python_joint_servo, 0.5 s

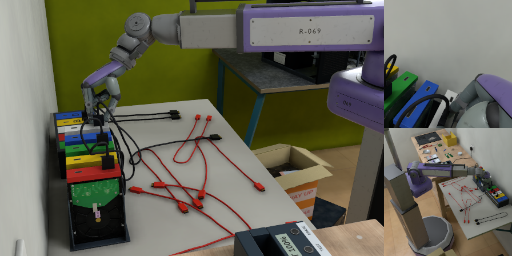R joints 45 85 112 39 -62 -32, 604 -368 180, 15 35 -92, 95 -31 3, 0, tips 18 38 119, 15 70 123, 7 33 70, -8 29 64, -17 31 57. Torso joints 705. Base. Camera 971 518 604, -52 -74 -43, -82 57 2
arm.servo_j([0.788, 1.489, 0.112, 0.682, -1.077, -0.552])
arm.gripper.move(0.000)
arm.move_thumb(0.018, 0.038, 0.119)
arm.move_index(0.015, 0.070, 0.123)
arm.move_middle(0.007, 0.033, 0.070)
arm.move_ring(-0.008, 0.029, 0.064)
arm.move_little(-0.017, 0.031, 0.057)
torso.move(0.705)
base.move(0.000, 0.000, 0.000)

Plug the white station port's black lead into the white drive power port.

arm.servo_j([0.782, 1.494, 0.116, 0.667, -1.086, -0.538])
arm.gripper.move(0.001)
arm.move_thumb(0.018, 0.036, 0.119)
arm.move_index(0.015, 0.073, 0.123)
arm.move_middle(0.007, 0.032, 0.070)
arm.move_ring(-0.008, 0.028, 0.063)
arm.move_little(-0.017, 0.031, 0.058)
